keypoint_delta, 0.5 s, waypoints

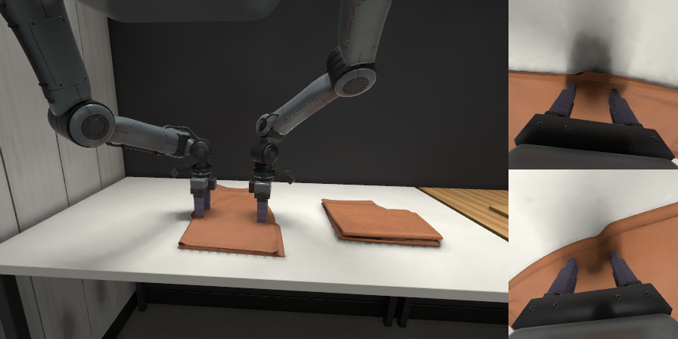R 35 360 780, 0 100 0, -11 0 -99, 60. L -167 360 805, 0 100 0, 11 0 99, 60. Base. Camera 380, 1 26 97, 100 -2 0

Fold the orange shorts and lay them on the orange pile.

R500506501498499492500500506 L500505499499501493500501507 B500500500
